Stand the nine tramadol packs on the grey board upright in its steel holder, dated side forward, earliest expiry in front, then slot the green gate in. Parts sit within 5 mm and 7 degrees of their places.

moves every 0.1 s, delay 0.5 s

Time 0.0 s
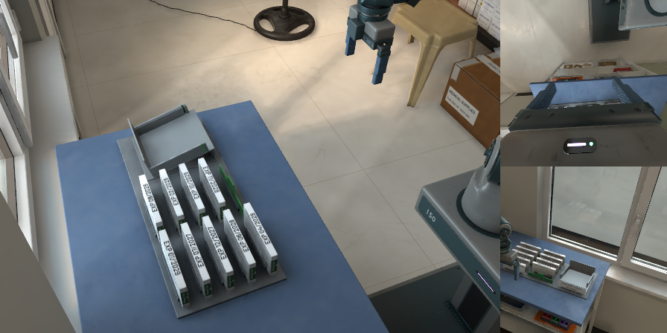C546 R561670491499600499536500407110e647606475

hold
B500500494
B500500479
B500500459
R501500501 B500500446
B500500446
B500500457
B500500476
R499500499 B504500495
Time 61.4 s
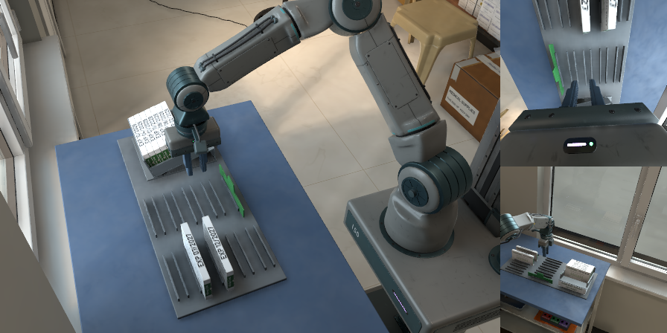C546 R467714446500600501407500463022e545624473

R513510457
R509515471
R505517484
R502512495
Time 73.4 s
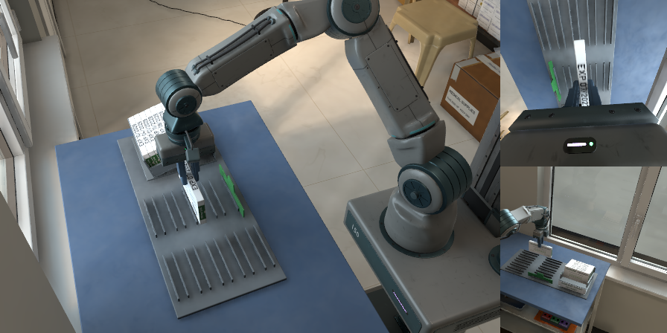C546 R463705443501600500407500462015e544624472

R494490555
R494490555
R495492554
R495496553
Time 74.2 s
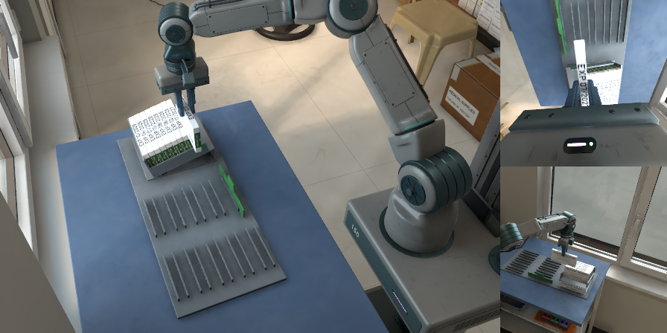C546 R458697489500600499407500462015e546634485

R501515500
R500505499
hold
hold
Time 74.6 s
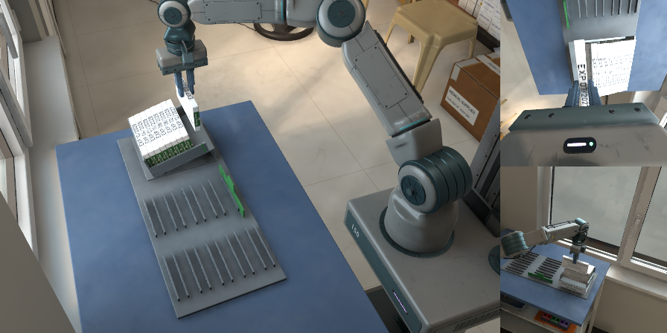C546 R457703507501600499407500463015e543642491

R500507500
R499515500
R499520500
R500520500
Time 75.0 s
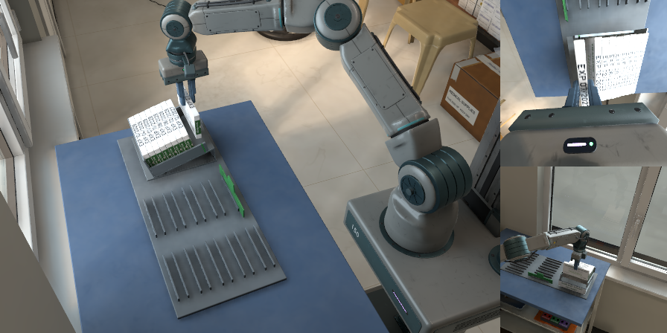C546 R457709507501600500407500462015e543643492

R500518500
R500513500
R499507499
hold
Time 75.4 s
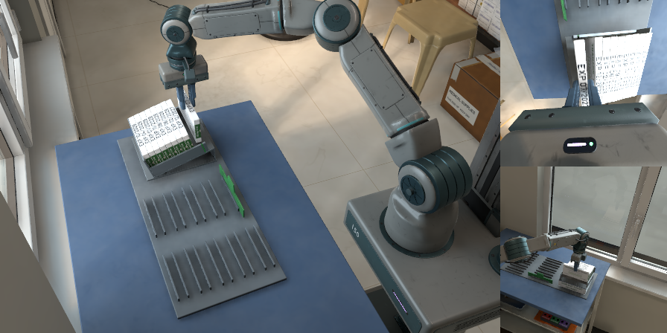C546 R456714507501600500407500463015e543645493

hold
hold
R500500499500500500510
R500500499500500500507
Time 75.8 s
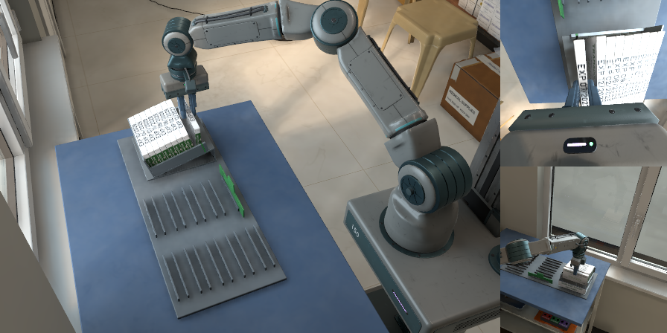C546 R456720507500600500407500463015e542647494

hold
hold
R500493500
R500482500
R504474493
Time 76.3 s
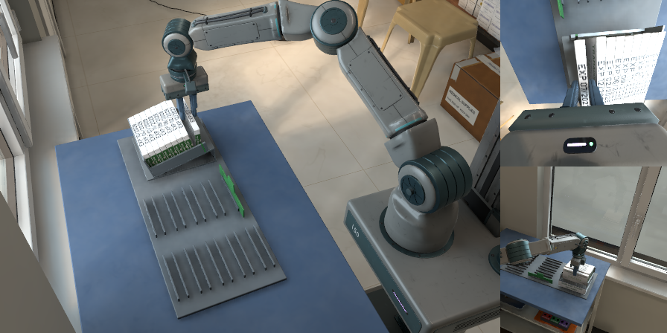C546 R456720507501600500407500462022e542647494

R511471482
R520481470e521471490
R525498461e524471490
R528512456
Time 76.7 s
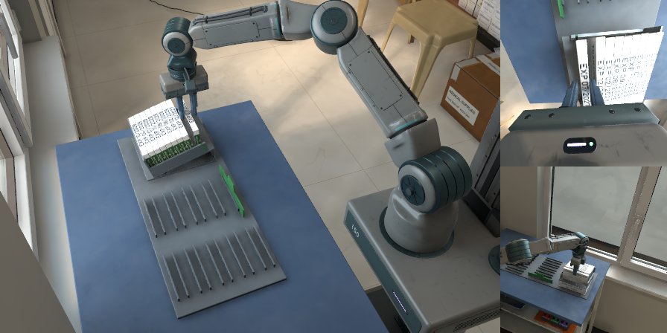C546 R456717507501600500407501462022e543646493

R528517455
R529518455
R529517455
R528519456
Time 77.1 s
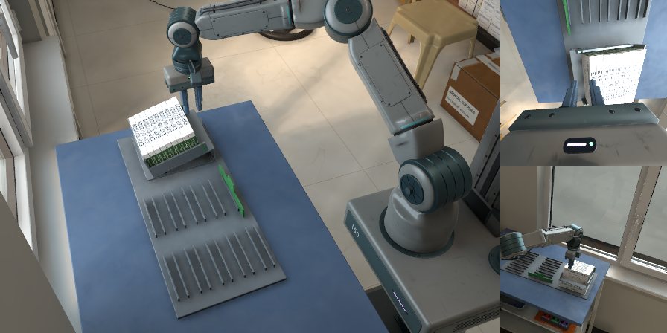C546 R463709495500600500407500462022e550635489

R526522459
R520523468
R512523481
R506518491
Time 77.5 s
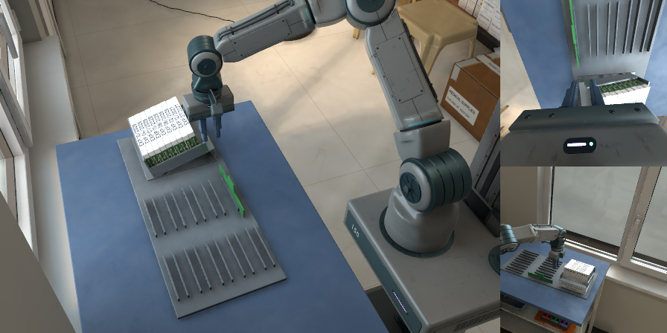C546 R476717476500600501407500462022e558626485

hold
hold
R500500500
hold
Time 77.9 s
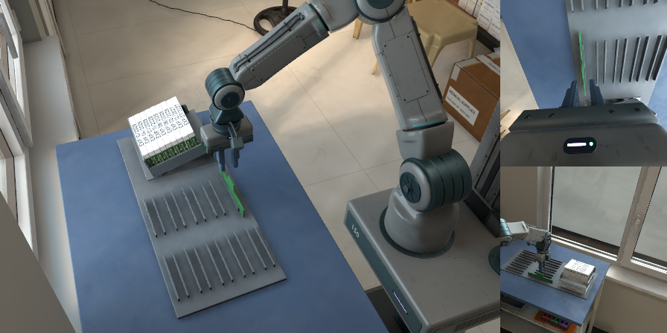C546 R484726463500600501407500462022e558623482

R500504500
R499509499
R499514499
R500514499
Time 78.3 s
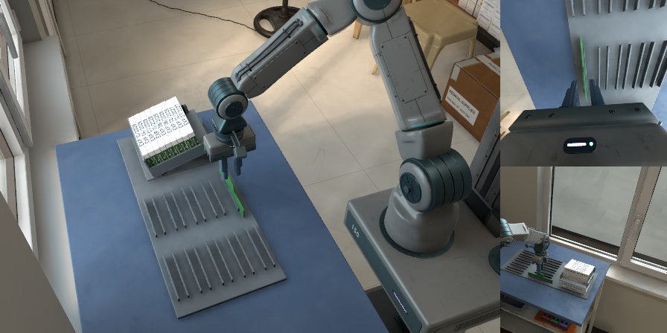C546 R485728462500600500407500462022e558624482

R500510500
R500504499500500501500
hold
hold
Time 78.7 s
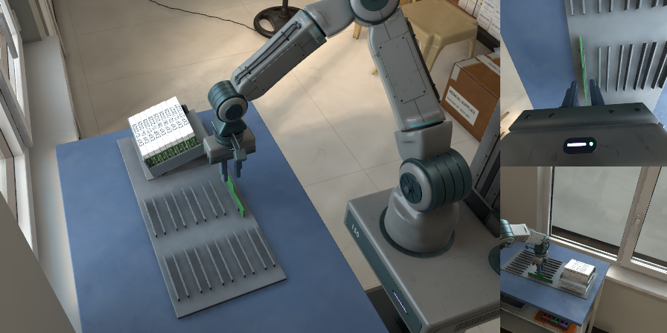C546 R484732462500600500407500462022e556625483

hold
hold
R500500501
hold
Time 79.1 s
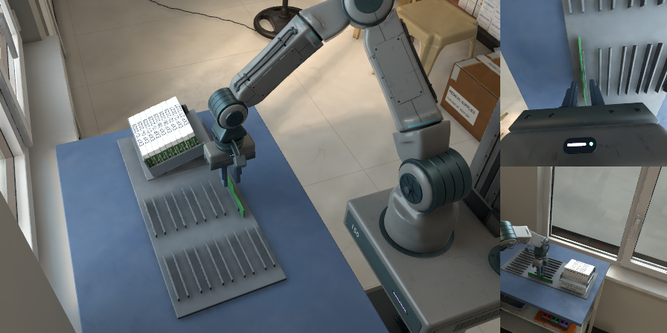C546 R485734461500600500407500462022e555626483

hold
hold
R500500500500500500478
hold
hold
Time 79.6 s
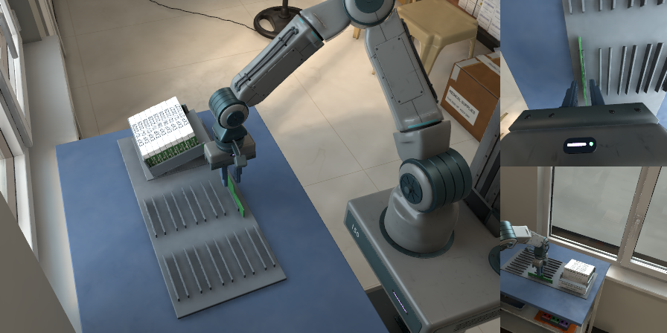C546 R485734462500600500407500462022e555626483

hold
R500498500
R500490500
R500478500
R500465500
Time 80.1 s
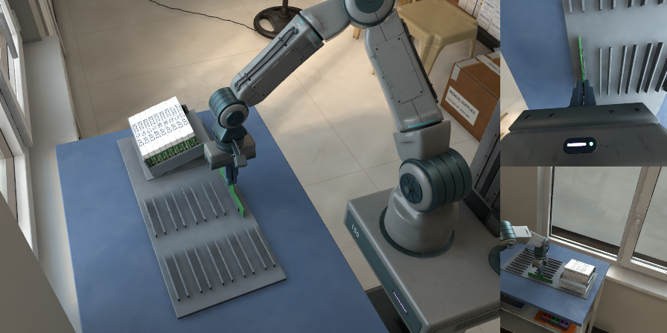C546 R484734462500600500407500462002e555626483

R500456500
R500450499500500499500
R499448501500500498500
R495450509501500498500
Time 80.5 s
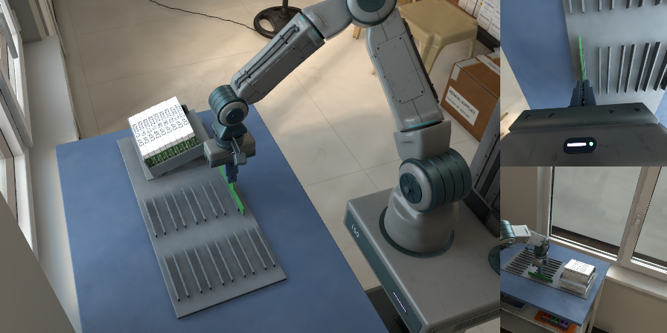C546 R484730462499600500407500462002e557624482

R489456520501500498500
R481473533501500498500
R476489544501500497500
R473498549
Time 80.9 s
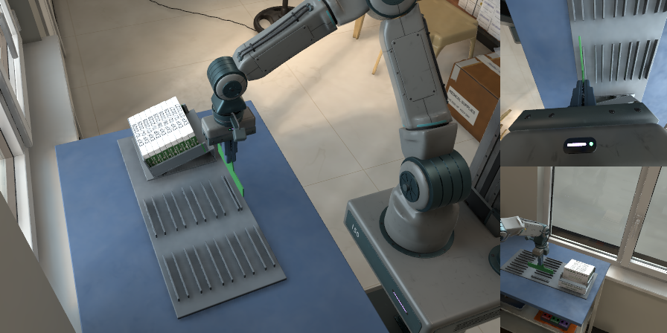C546 R484709462500600500407500462002e565617477

R473500549501500498500
R473500549
R472501548501500499500
R472503548501500499500
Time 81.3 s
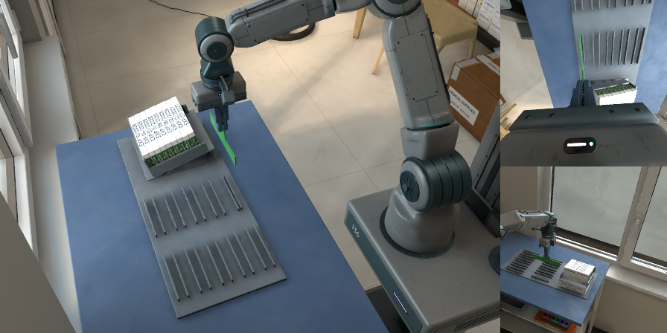C546 R477697475504600501407504462002e562620479

R473508544
R479522528
R487534511
R493533501
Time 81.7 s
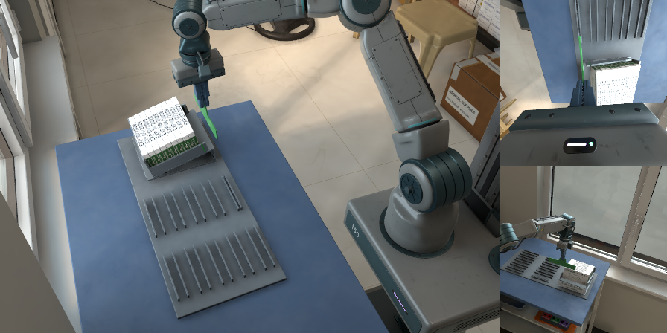C546 R466697495506600501408506462002e550632486

R496524499501500500500
R498513499
hold
hold
